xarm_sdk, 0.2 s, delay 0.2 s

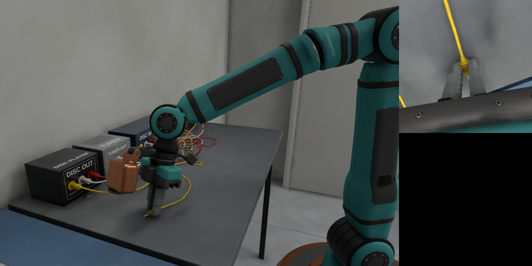R 616 228 817, 13 22 -97, -87 50 -1, 12. Camera 361 769 1198, 24 -93 -29, -97 -25 1
arm.set_servo_cartesian([616.2, 228.2, 817.2, -179.5, 14.7, -119.8])
arm.set_gripper_position(91)

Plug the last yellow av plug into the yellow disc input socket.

arm.set_servo_cartesian([627.8, 198.7, 879.8, -179.5, 14.7, -126.1])
arm.set_gripper_position(0)
